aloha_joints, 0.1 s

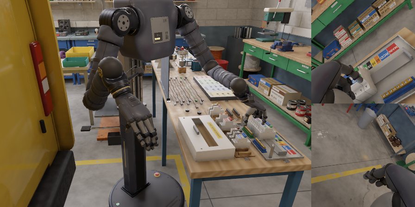R joints 0 26 32 120 38 -95 -12, 428 -436 283, 0 0 -100, 100 0 0, 96, tips 15 -12 123, 21 106 124, 4 106 125, -13 107 122, -28 104 102. L joints 27 19 -43 86 -6 -91 86, 556 205 114, 1 0 -100, -66 -75 -1, 50, tips 15 -2 124, 15 -91 125, 6 -43 72, -10 -41 62, -22 -40 56. Torso joints 931. Base. Camera 870 -843 664, -62 67 -41, 73 68 0
[0.467, 0.338, -0.759, 1.499, -0.100, -1.591, 1.500, 0.52, 0.015, -0.002, 0.124, 0.015, -0.091, 0.125, 0.006, -0.043, 0.072, -0.010, -0.041, 0.062, -0.022, -0.040, 0.056, 0.008, 0.445, 0.561, 2.096, 0.658, -1.658, -0.201, 1.00, 0.015, -0.012, 0.123, 0.021, 0.106, 0.124, 0.004, 0.106, 0.125, -0.013, 0.107, 0.122, -0.028, 0.104, 0.102, 0.931, 0.000, 0.000, 0.000]

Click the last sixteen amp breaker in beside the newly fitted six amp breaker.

[0.426, 0.271, -0.802, 1.561, -0.164, -1.683, 1.543, 0.53, 0.015, -0.002, 0.124, 0.015, -0.092, 0.125, 0.006, -0.043, 0.073, -0.010, -0.041, 0.064, -0.022, -0.040, 0.058, 0.007, 0.444, 0.561, 2.097, 0.658, -1.658, -0.201, 1.00, 0.015, -0.012, 0.123, 0.021, 0.106, 0.124, 0.004, 0.106, 0.125, -0.013, 0.107, 0.122, -0.028, 0.104, 0.102, 0.931, 0.000, 0.000, 0.000]
